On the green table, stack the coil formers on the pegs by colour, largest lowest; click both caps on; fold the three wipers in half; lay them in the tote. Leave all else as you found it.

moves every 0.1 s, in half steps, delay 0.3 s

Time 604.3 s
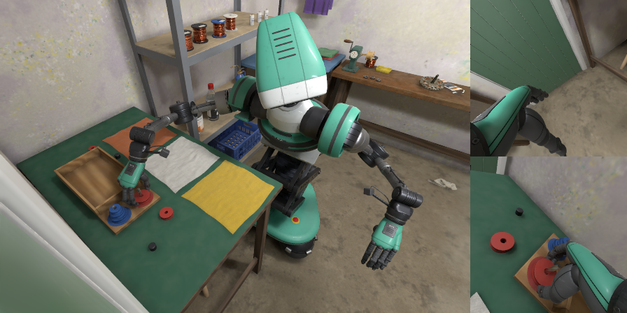C543 R413667376500600500458500409050t515515624i523580625m507579625r490543556l478542551e435645478 L616699343500600501558499581096t515512623i521394624m504394625r487393622l472396602e649675438

Rt500506500i500496500m500497500
Rt500499500i500501500m500501500
Rt500499500i500501500m500501500
Rt500498500i500501500m500501500
Rt500498500i500502500m500502500
Rt500495500i499504500m500505500r500499501l500499501
Ri500504500r500499502
Ri500501500m500504500r500499505l500499504
Rt500499500i500499500m500503500r500499504l500499504
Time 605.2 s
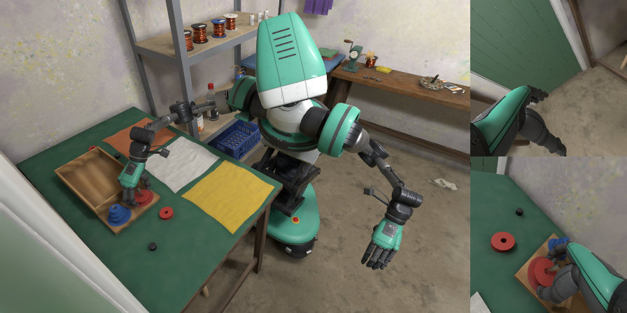C543 R413667376500600500458500409055t515512624i524583626m506582625r490543556l478542551e435645478 L616699343500600501558499581096t515512623i521394624m504394625r487393622l472396602e649675438

Rr500499506l501499506
Ri500499500r500499505
Rr500499504l501499504
Rm499500500r500500502l500500502
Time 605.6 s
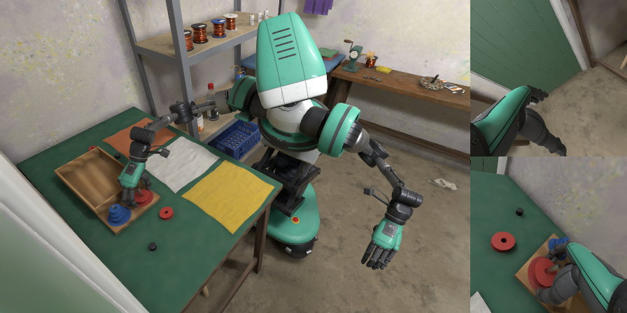C543 R413667376500600500458500409063t515508624i524586626m506586625r490541560l478540554e435645478 L616699343500600501558499581096t515512623i521394624m504394625r487393622l472396602e649675438

Rl500500501
Rm500499500r500500501
hold
R501496498
R501486498m500499501
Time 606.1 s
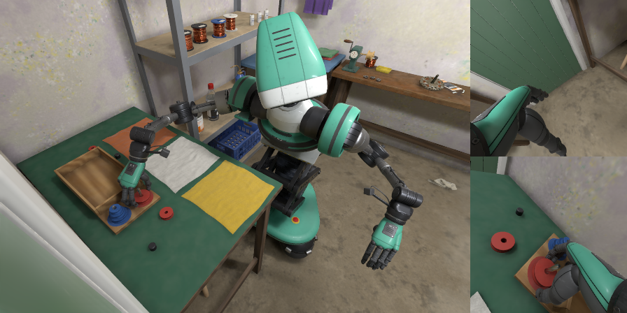C543 R413667376500600500458500409063t515508624i523585626m506587625r490540566l479539559e435645478 L616699343500600501558499581096t515512623i521394624m504394625r487393622l472396602e649675438

R500472500m500499500
R502454501m500499500
R502442501
R500436500
R501440498
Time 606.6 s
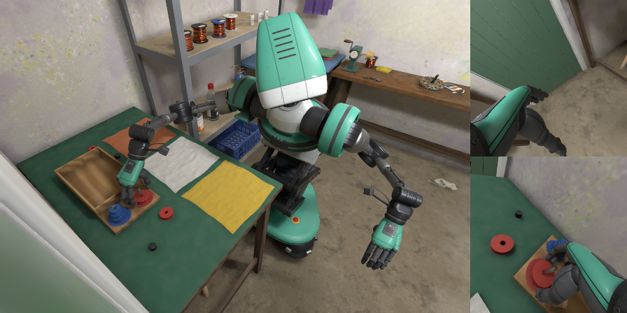C543 R413663376500600500458500409062t515508624i523585626m506585625r490540566l479539559e435645477 L616699343500600501558499581096t515512623i521394624m504394625r487393622l472396602e649675438

R521458487
R543480476500498500500
R555496468
R555500468
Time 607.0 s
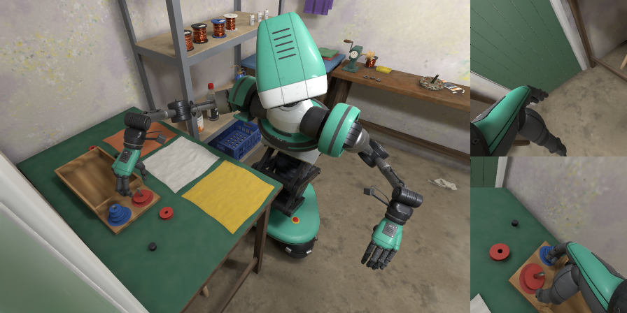C543 R414651375500600500458500409062t515508624i523585626m506585625r490540566l479539559e434641474 L616699343500600501558499581096t515512623i521394624m504394625r487393622l472396602e649675438

R554510469
R549522473e504506483
R547532474
R544534474
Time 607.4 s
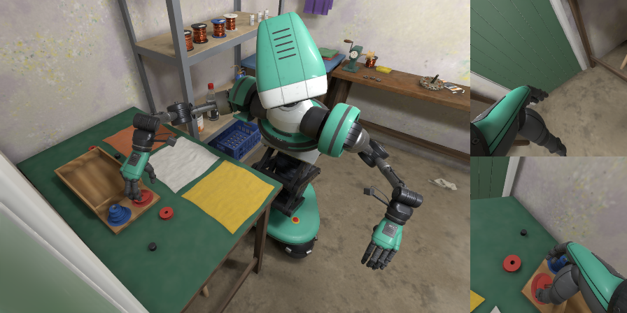C543 R424650369500600500459500409062t515508624i523585626m506585625r490540566l479539559e435641468 L616699343500600501558499581096t515512623i521394624m504394625r487393622l472396602e649675438

R540542476
R532546480
R524542486
R515532491
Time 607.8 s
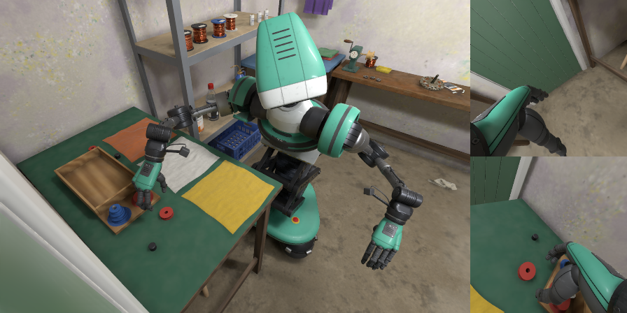C543 R434657364500600500459500409062t515508624i523585626m506585625r490540566l479539559e436643464 L616699343500600501558499581096t515512623i521394624m504394625r487393622l472396602e649675438

R505518497
hold
hold
hold
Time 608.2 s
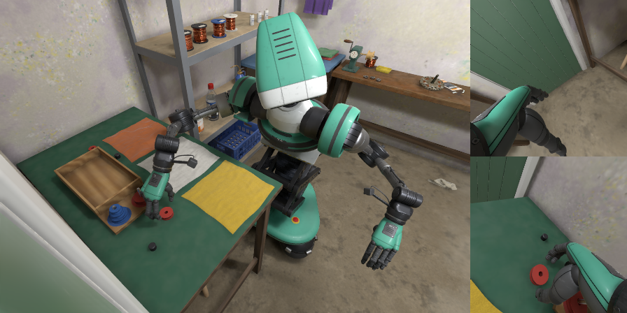C543 R438665361500600500459500409062t515508624i523585626m506585625r490540566l479539559e438646463 L616699343500600501558499581096t515512623i521394624m504394625r487393622l472396602e649675438

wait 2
R499504502
R499508502
R499510502
R500510500
R500510500
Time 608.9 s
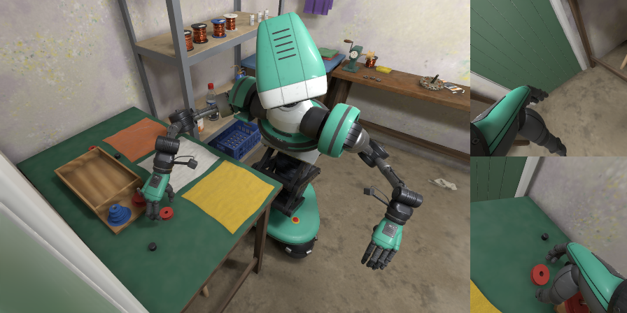C543 R438665361500600500459500409062t515508624i523585626m506585625r490540566l479539559e438647463 L616699343500600501558499581096t515512623i521394624m504394625r487393622l472396602e649675438

R502510501
R502510501
R500512500
R500508500
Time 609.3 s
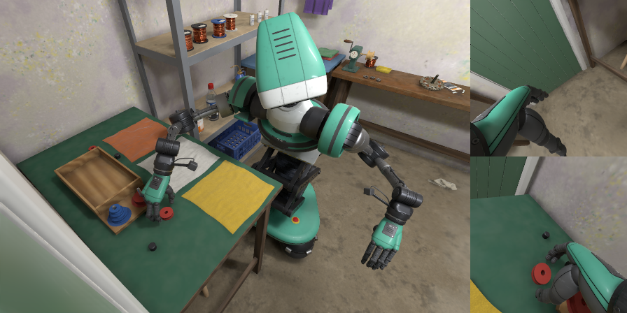C543 R438667361500600500459500409062t515508624i523585626m506585625r490540566l479539559e438648464 L616699343500600501558499581096t515512623i521394624m504394625r487393622l472396602e649675438

R500504500
R500502500
R500504500
hold
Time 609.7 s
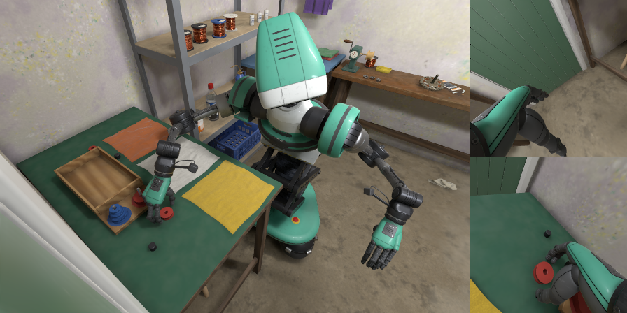C543 R438670361500600500459500409062t515508624i523585626m506585625r490540566l479539559e438649464 L616699343500600501558499581096t515512623i521394624m504394625r487393622l472396602e649675438

R500502500
R500502500
R502504501
R502504501
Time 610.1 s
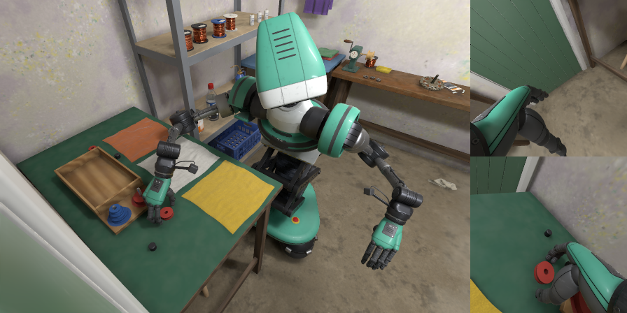C543 R438671361500600500459500409062t515508624i523585626m506585625r490540566l479539559e438649464 L616699343500600501558499581096t515512623i521394624m504394625r487393622l472396602e649675438

R500504500
R500504500
R500500500
hold
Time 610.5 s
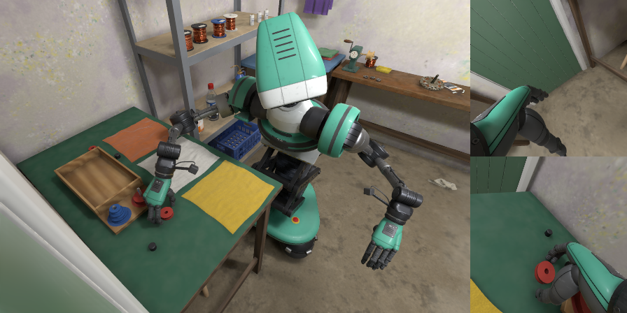C543 R438671361500600500459500409062t515508624i523585626m506585625r490540566l479539559e438649464 L616699343500600501558499581096t515512623i521394624m504394625r487393622l472396602e649675438

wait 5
R500498500t500503500i500498500m500497500
Rt500508500i500492500m500492500
Rt500512500i500488500m500488500
Rt500511500i500488500m500488500
Rt500510500m500490500
Rt500499500i500499500m500500499
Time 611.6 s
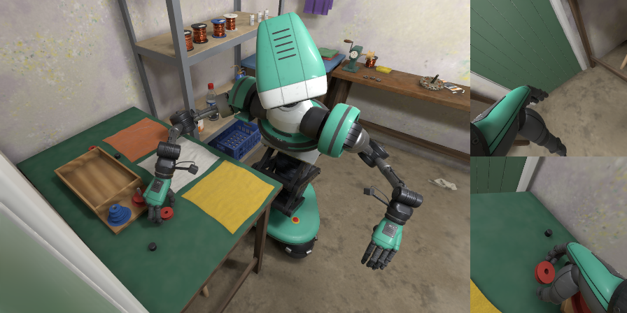C543 R438671361500600500459500409051t515513624i523580626m506580625r490540566l479539559e438649464 L616699343500600501558499581096t515512623i521394624m504394625r487393622l472396602e649675438

Rt501509498i499496499m500498498r500500499l500500499
Rt502518496i499492498m500494497r500500497l500500497
Rt502524494i499489497m500490497l501500497
Rt502522495i499488497r500500497
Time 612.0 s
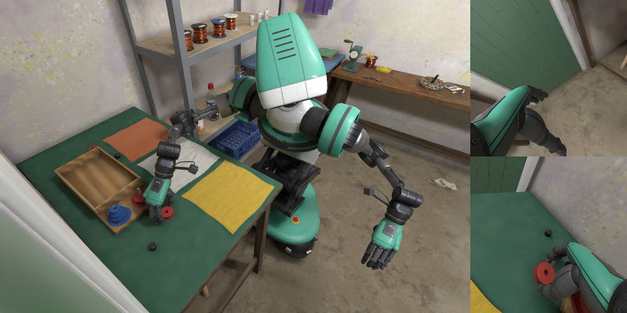C543 R438671361500600500459500409042t515517625i524574626m506573625r490540566l479539559e438649464 L616699343500600501558499581096t515512623i521394624m504394625r487393622l472396602e649675438

Rt502522495i499486497m500488497r500500497l501501498
Rm500489497l500500498
Rr500500497l500500498
Rt501516497i498490499m500493499r500500497l500500498
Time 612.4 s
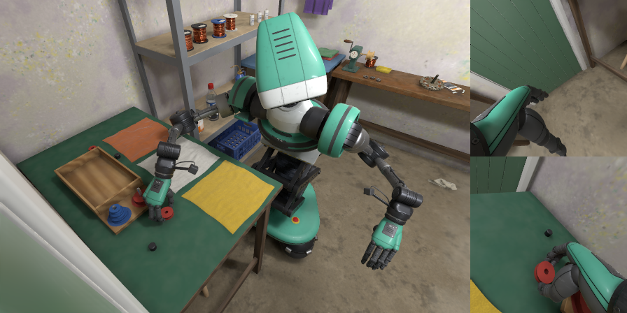C543 R438671361500600500459500409039t515520624i524574625m506572625r490540563l479539556e438649464 L616699343500600501558499581096t515512623i521394624m504394625r487393622l472396602e649675438

Rl500501498
R502496501i498490498r500501498l500501498
R502486501m500492498l500501498
R499470502
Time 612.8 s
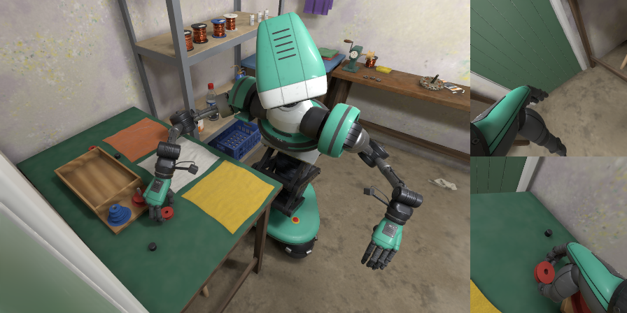C543 R438671361500600500459500409039t515519624i524574626m506572625r491540559l479540553e438649464 L616699343500600501558499581096t515512623i521394624m504394625r487393622l472396602e649675438

R492452504r499501499l500501499
R485442509
R477440515
R468442520r500501499
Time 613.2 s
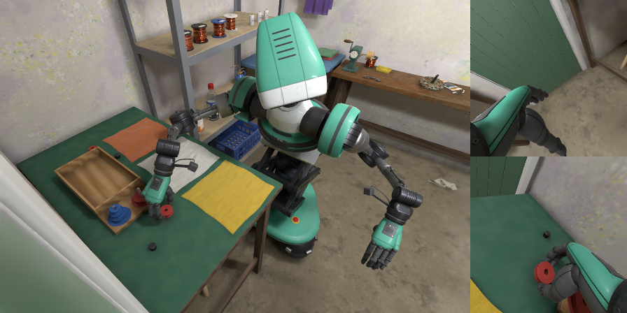C543 R438667361500600500459500409039t515519624i524573626m506572625r491541557l478541551e438648464 L616699343500600501558499581096t515512623i521394624m504394625r487393622l472396602e649675438

R462444523
R460446524
R453464529
R445482532
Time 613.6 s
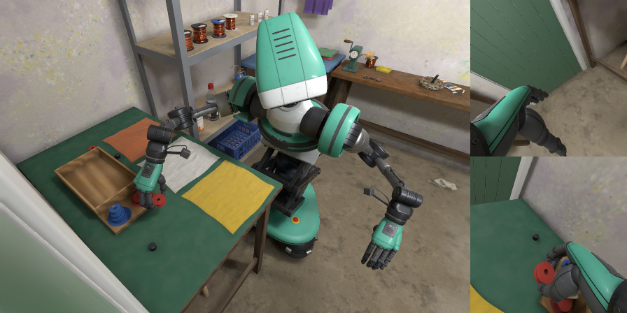C543 R432655364500600500459500409039t515519624i524573626m506572625r490542556l478542551e437644464 L616699343500600501558499581096t515512623i521394624m504394625r487393622l472396602e649675438

R439494536
R441496534
R451496527e494492526
R465498520
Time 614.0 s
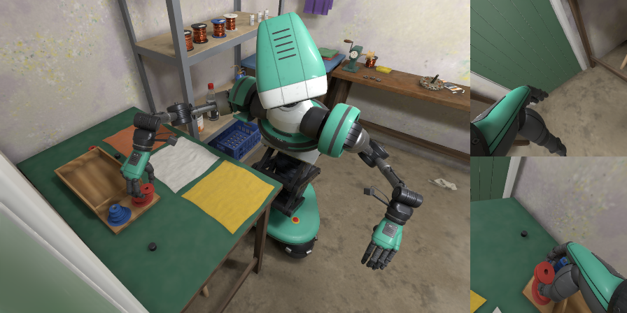C543 R422649370500600500459500409039t515519624i524573626m506572625r490542556l478542551e435641467 L616699343500600501558499581096t515512623i521394624m504394625r487393622l472396602e649675438

R480498512
R495498503499500502500
hold
hold
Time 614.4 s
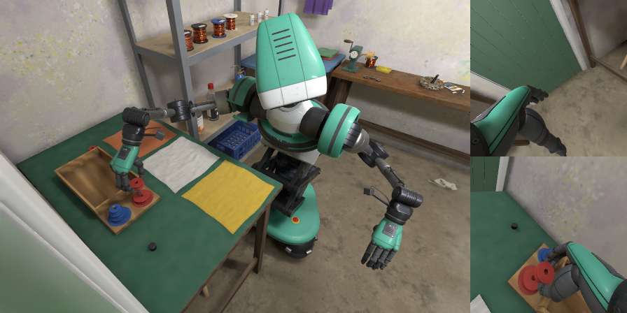C543 R413649375500600500459500409039t515519624i524573626m506572625r490542556l478542551e434640472 L616699343500600501558499581096t515512623i521394624m504394625r487393622l472396602e649675438

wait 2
R500504500
R500508500
R500510500
R500508500
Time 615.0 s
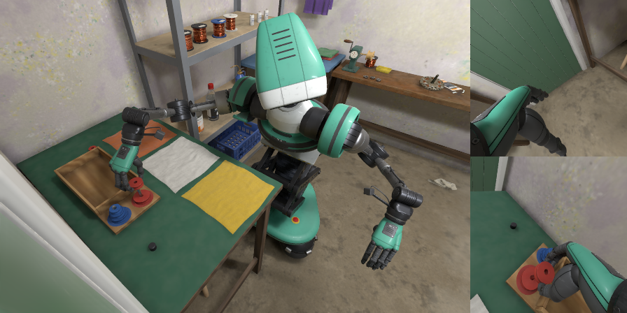C543 R413649375500600500459499409039t515519624i524573626m506572625r490542556l478542551e434640472 L616699343500600501558499581096t515512623i521394624m504394625r487393622l472396602e649675438

R500506500
R500504500
R500504500
R500506503
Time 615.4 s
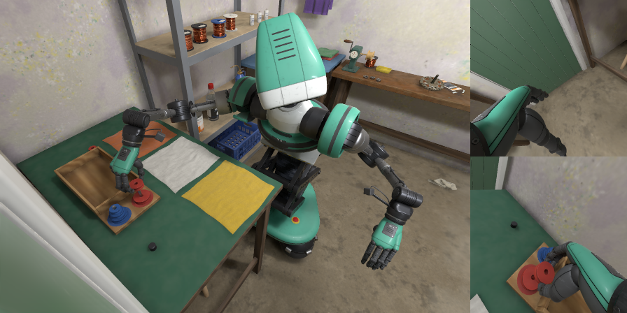C543 R413650375500600500459499409039t515519624i524573626m506572625r490542556l478542551e434640473 L616699343500600501558499581096t515512623i521394624m504394625r487393622l472396602e649675438

R500506503
R500506500
R500506500
R500508500
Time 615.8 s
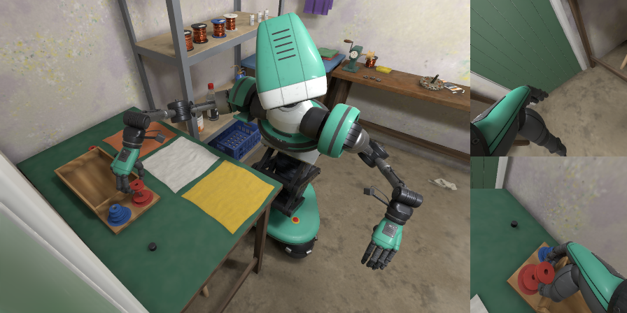C543 R413652375500600500459499409039t515519624i524573626m506572625r490542556l478542551e434641473 L616699343500600501558499581096t515512623i521394624m504394625r487393622l472396602e649675438

R500506500
R502506501
R502506501
R500506500
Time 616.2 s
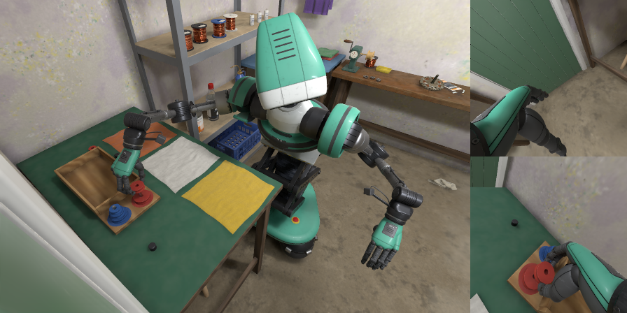C543 R413653375500600500459499409039t515519624i524573626m506572625r490542556l478542551e434641474 L616699343500600501558499581096t515512623i521394624m504394625r487393622l472396602e649675438

R500508500t502518496m500492497
R500508500r500501499
R502510501
R502510501t501517497
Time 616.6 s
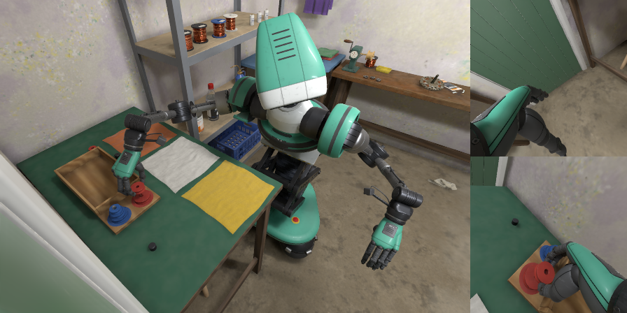C543 R413655375500600500459499409039t515519624i524573626m506572625r490542556l478542551e434642474 L616699343500600501558499581096t515512623i521394624m504394625r487393622l472396602e649675438

R500510500
R500510500
R502510501
R502508501
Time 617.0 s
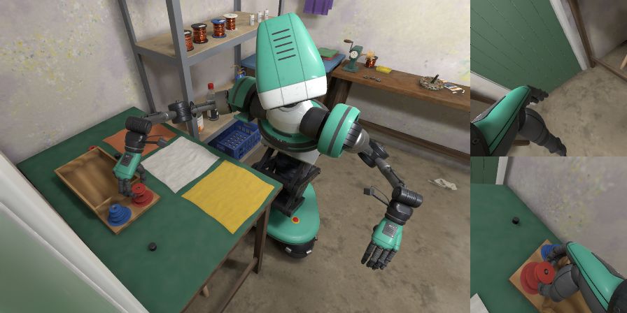C543 R413657375500600499459499409039t515519624i524574626m506572625r490543556l478542551e435643475 L616699343500600501558499581096t515512623i521394624m504394625r487393622l472396602e649675438

R500508500
R500510500t501519496i499489498m500491498
R502510501
R502510501
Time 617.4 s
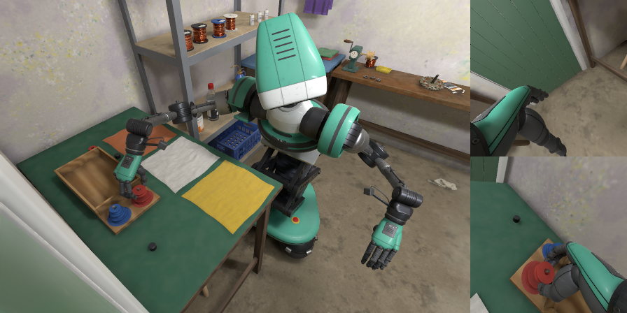C543 R413659375500600500459499409039t515519624i524573625m506572625r490543556l478542551e435644475 L616699343500600501558499581096t515512623i521394624m504394625r487393622l472396602e649675438

R500508500t502519496
R500508500
R502506501
R500506503t502517497i498491498m500493498
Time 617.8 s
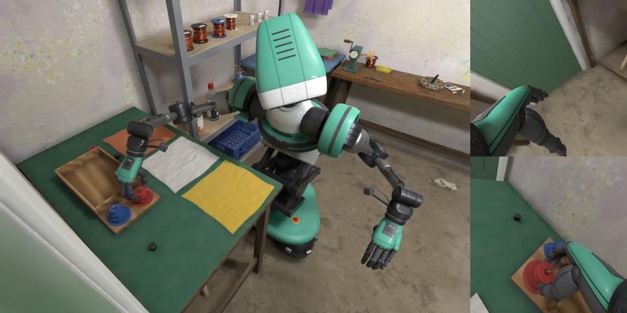C543 R413661375500600499459499409039t515519624i524573626m506572625r490543556l478542551e435644476 L616699343500600501558499581096t515512623i521394624m504394625r487393622l472396602e649675438

R500504500
R500504500t502519496i498489498m500491497
R502504501
R502504501
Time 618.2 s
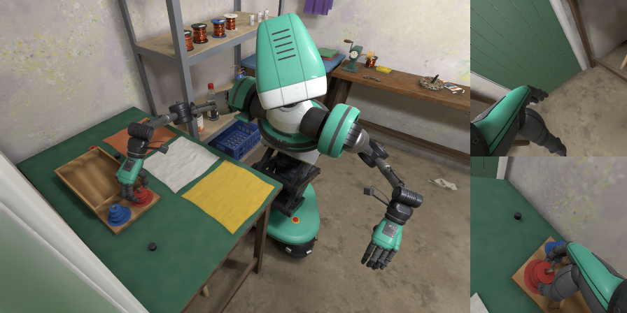C543 R413663375500600499459499409039t515519624i524573626m506572625r490543556l478542551e435645476 L616699343500600501558499581096t515512623i521394624m504394625r487393622l472396602e649675438

R500506500t501518497i499490498m500492498
R500500500t502521495i498488497m500490497
hold
hold
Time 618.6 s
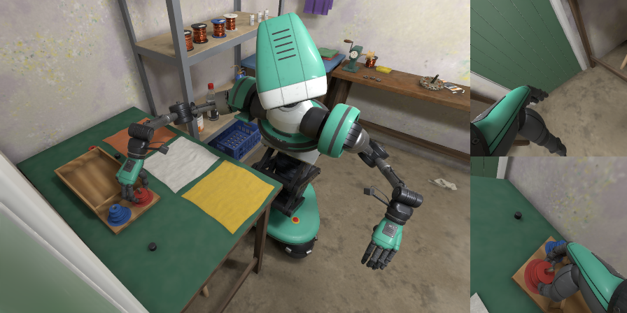C543 R413663375500600499459499409039t515519624i524574626m506572625r490543556l478542551e435645477 L616699343500600501558499581096t515512623i521394624m504394625r487393622l472396602e649675438

hold
hold
hold
Rt501512498i499493499m500495498
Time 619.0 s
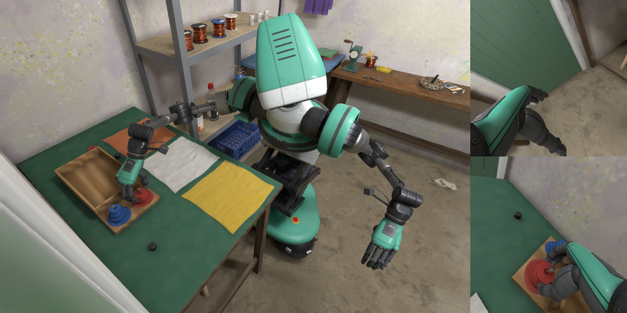C543 R413663375500600500459499409039t516519624i524574625m506572625r490543556l478542551e435645476 L616699343500600501558499581096t515512623i521394624m504394625r487393622l472396602e649675438

Rt500501500i500499500m500499500
Rt500499500i500501500m500501500
Rt500499500i500502500m500501500
Rt500499500i500502500m500502500
Rt500498500i500502500m500503500
Rt500496500i500503500m500504500
Rt500497500i500502500m500504500
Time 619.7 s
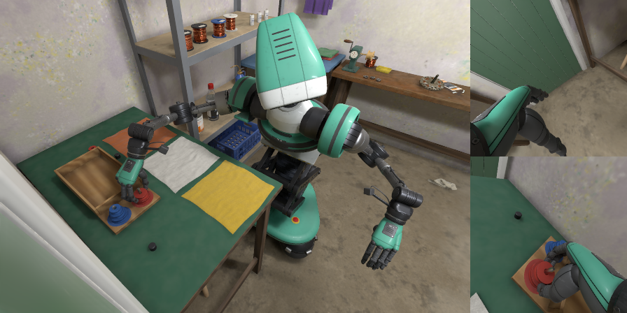C543 R413663375500600500459499409042t515517624i524575626m506574625r490543556l478542551e435645476 L616699343500600501558499581096t515512623i521394624m504394625r487393622l472396602e649675438

Rt500499500m500503500
Rm500502500
Rr500498504l500499503
hold
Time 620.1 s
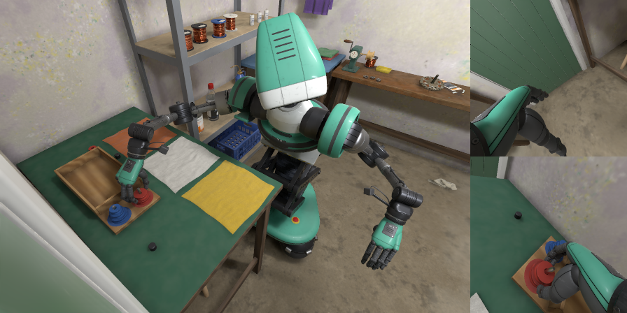C543 R413663375500600499459499409049t515514624i524578626m506577625r490543556l478542551e435645477 L616699343500600501558499581096t515512623i521394624m504394625r487393622l472396602e649675438

Rt500501500r500498507l501498506
hold
Rr500500504l500500503
Rr500500502l500500502
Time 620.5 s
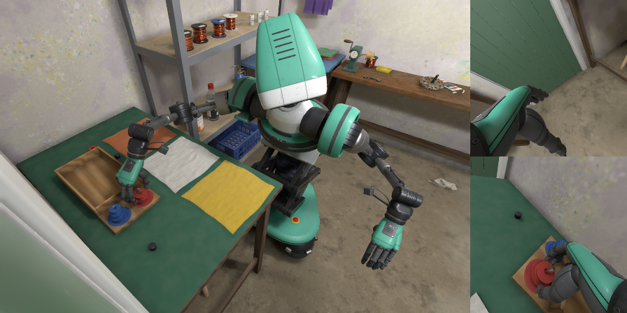C543 R413663375500600500459499409050t515514624i524578625m506579625r490541559l478541554e435645477 L616699343500600501558499581096t515512623i521394624m504394625r487393622l472396602e649675438

Rr500500502l500500502
R502494501
R502486501r500500501
R500472500
R500460500
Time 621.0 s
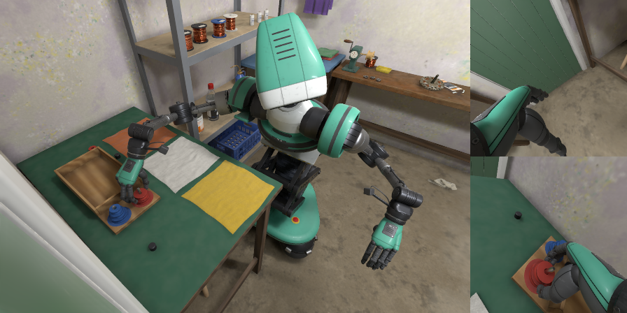C543 R413663375500600500459499409049t515515624i524578625m506579625r490541565l478539559e435645476 L616699343500600501558499581096t515512623i521394624m504394625r487393622l472396602e649675438

R500452500
R500450500
R500454500
R500464500
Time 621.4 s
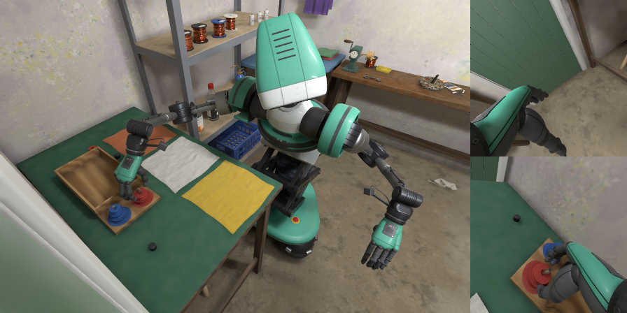C543 R413658375500600499459499409049t515515624i524578625m506579625r490541566l478539559e435644475 L616699343500600501558499581096t515512623i521394624m504394625r487393622l472396602e649675438

R500476500
hold
hold
hold
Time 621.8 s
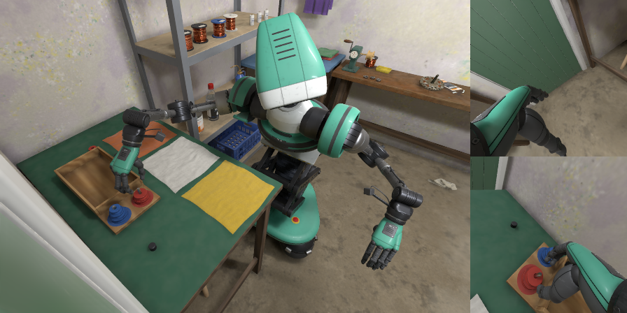C543 R413649375500600499459499409049t515515624i524578625m506579625r490541566l478539559e434641472 L616699343500600501558499581096t515512623i521394624m504394625r487393622l472396602e649675438

R497500503
R495500509 B500501503
R489498517500502500500 B500502506
R484498526500504500500 B501504509
R478498533500506500500 B501505512
